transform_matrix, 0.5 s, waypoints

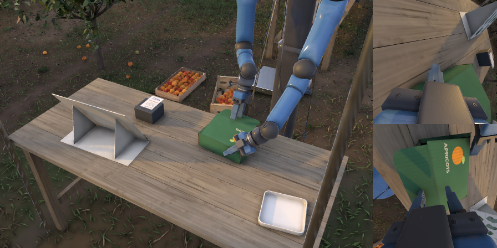R 466 -24 133, 37 0 -93, 93 -1 37, 53. L 661 43 69, 37 -67 -65, -44 -74 51, 0. Base. Camera 1661 604 1120, -62 -49 -61, -60 80 -3
right matrix: 0.012 0.929 0.371 0.466 1.000 -0.011 -0.004 -0.024 0.001 0.371 -0.929 0.133; gripper: 0.053
left matrix: 0.819 -0.442 0.367 0.661 -0.098 -0.737 -0.668 0.043 0.566 0.511 -0.647 0.069; gripper: 0.000
base: 0.000 0.000 0.000

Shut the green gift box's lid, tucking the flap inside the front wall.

right matrix: 0.011 0.915 0.404 0.464 1.000 -0.010 -0.005 -0.023 0.000 0.404 -0.915 0.127
left matrix: 0.819 -0.442 0.367 0.656 -0.098 -0.737 -0.669 0.043 0.566 0.511 -0.647 0.070
